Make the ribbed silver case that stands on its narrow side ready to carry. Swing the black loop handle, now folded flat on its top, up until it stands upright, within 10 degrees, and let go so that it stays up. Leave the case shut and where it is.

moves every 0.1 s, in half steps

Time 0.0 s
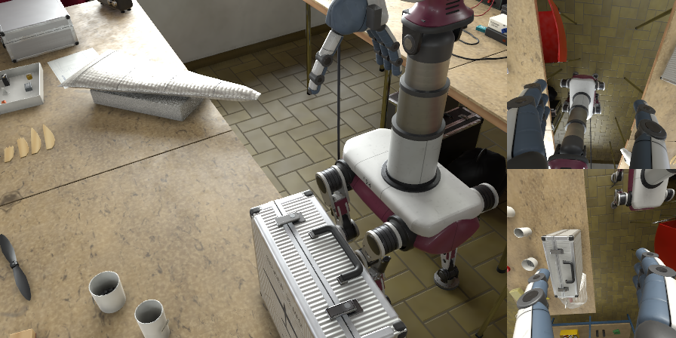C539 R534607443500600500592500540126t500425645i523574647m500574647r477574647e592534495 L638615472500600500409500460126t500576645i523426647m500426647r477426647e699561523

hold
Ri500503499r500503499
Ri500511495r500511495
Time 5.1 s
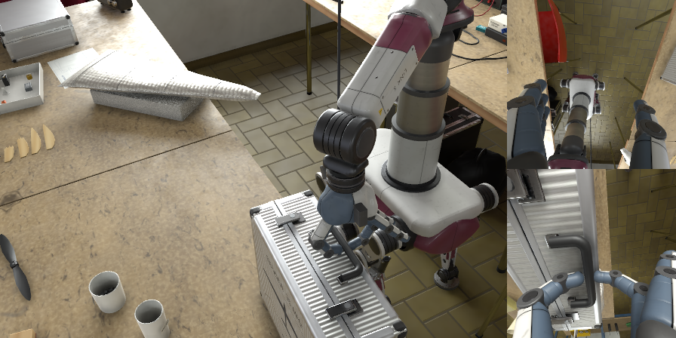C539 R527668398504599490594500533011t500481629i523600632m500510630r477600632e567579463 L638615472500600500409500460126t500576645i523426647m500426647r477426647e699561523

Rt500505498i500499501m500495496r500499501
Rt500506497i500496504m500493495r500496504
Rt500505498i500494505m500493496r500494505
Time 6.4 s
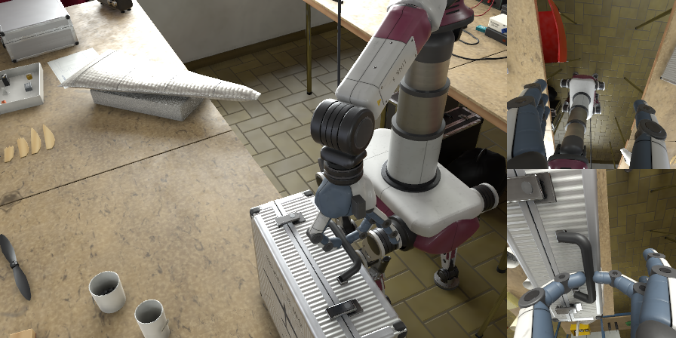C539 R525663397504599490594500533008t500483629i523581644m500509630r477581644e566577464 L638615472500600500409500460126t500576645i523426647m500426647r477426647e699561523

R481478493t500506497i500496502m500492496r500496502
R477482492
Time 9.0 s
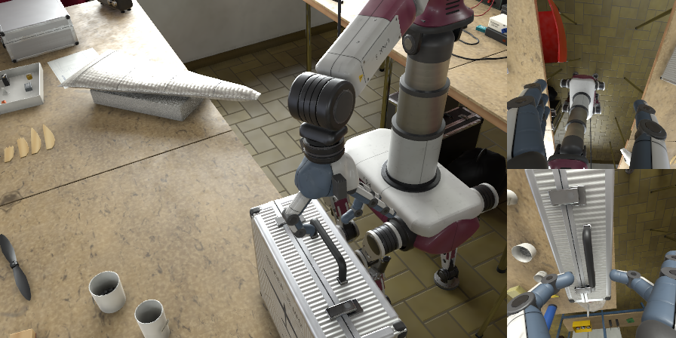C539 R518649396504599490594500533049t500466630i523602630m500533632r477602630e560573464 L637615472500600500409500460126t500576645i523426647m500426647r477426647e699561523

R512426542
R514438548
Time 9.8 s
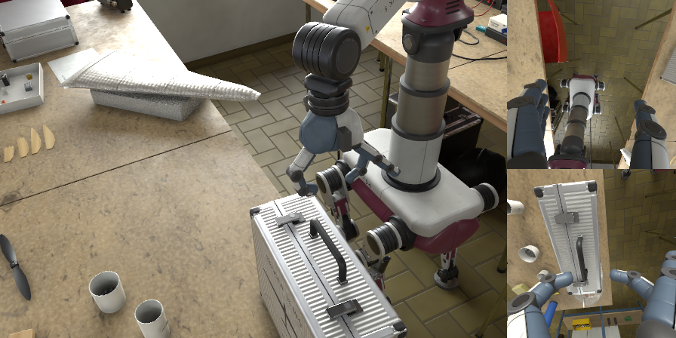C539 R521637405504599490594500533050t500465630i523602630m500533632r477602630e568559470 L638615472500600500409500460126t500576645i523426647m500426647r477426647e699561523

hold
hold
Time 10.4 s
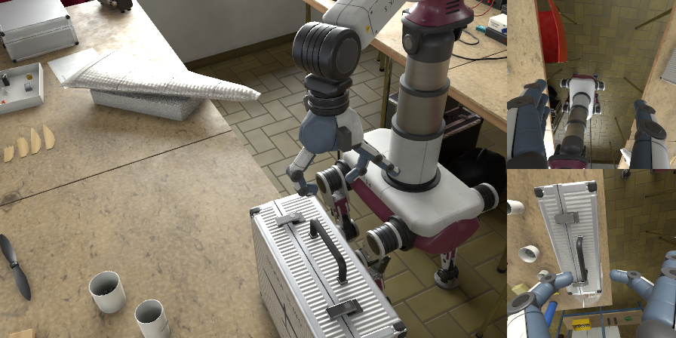C539 R521637405504599490594500533050t500465630i523602630m500533632r477602630e568559470 L638615472500600500409500460126t500576645i523426647m500426647r477426647e699561523

done
